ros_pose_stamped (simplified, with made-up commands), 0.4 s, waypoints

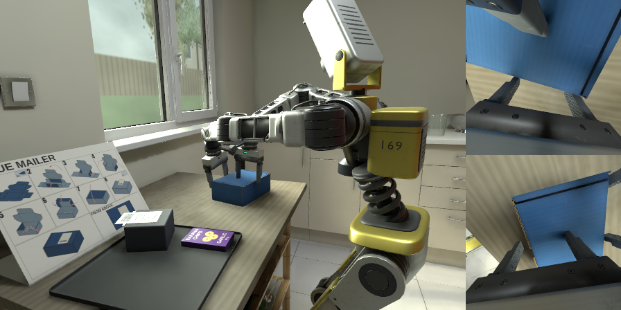R 449 -48 91, 6 0 -100, 100 4 6, 84. L 582 -22 65, 0 -21 -98, -3 98 -21, 90. Base. Camera -179 835 403, 61 -77 -20, -79 -62 -3
right_pose: {position: {x: 0.4486, y: -0.0479, z: 0.0906}, orientation: {x: 0.691, y: 0.723, z: 0.020, w: 0.020}}
right_gripper: {position: 0.0842}
left_pose: {position: {x: 0.5818, y: -0.0221, z: 0.0654}, orientation: {x: -0.017, y: 0.994, z: -0.104, w: 0.000}}
left_gripper: {position: 0.0896}
base: {forward: 0.0000, left: 0.0000, turn_left: 0.000}

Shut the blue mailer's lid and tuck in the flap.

right_pose: {position: {x: 0.4482, y: -0.0489, z: 0.0963}, orientation: {x: 0.697, y: 0.717, z: 0.011, w: 0.009}}
right_gripper: {position: 0.0838}
left_pose: {position: {x: 0.5843, y: -0.0189, z: 0.0745}, orientation: {x: -0.017, y: 0.994, z: -0.104, w: 0.000}}
